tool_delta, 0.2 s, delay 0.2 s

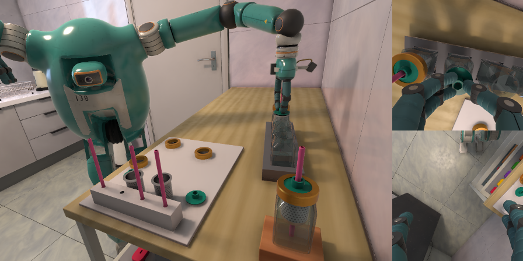R -506 35 474, 0 100 0, 97 0 25, 126, tips 0 -75 146, 12 74 147, -12 74 147. L 256 202 641, 0 100 0, -19 0 -98, 7, tips 0 15 145, 12 -8 146, -12 -9 146. Base. Camera 337, -3 38 93, 100 8 0

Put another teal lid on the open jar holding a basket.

R500500500 L500500504500500500493t500495498i500503499m500505498
